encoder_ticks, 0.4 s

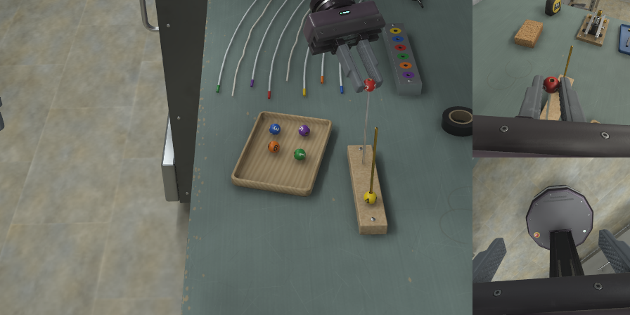R joints 148 10 -100 114 -63 52 -159, 305 42 310, 0 0 -100, 0 -100 0, 110. L joints 54 103 -79 79 -6 50 -105, 487 596 174, 77 -44 -46, -50 -87 0, 19. Torso joints 680. Camera 994 -236 817, -53 57 -63, 75 66 -4
3731,2167,907,3344,1336,2635,243,110,2664,3219,1149,2948,1977,2612,852,19,680

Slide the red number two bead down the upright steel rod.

3731,2167,907,3344,1336,2635,243,110,2665,3215,1136,2947,1991,2610,855,0,680
